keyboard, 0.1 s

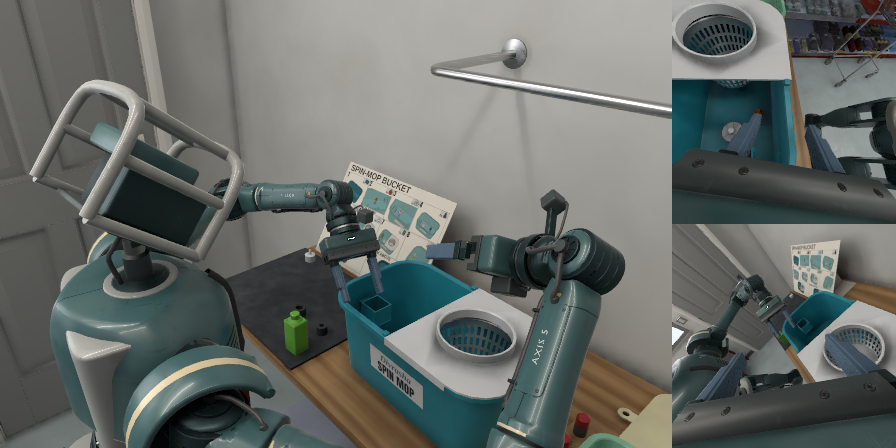R 189 394 656, -41 46 79, 89 39 23, 110. L 44 580 850, 25 75 -61, -93 1 -37, 62. Base. Camera 810, -1 45 89, 100 2 0

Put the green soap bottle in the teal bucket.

L> a21 f2 w15 q4
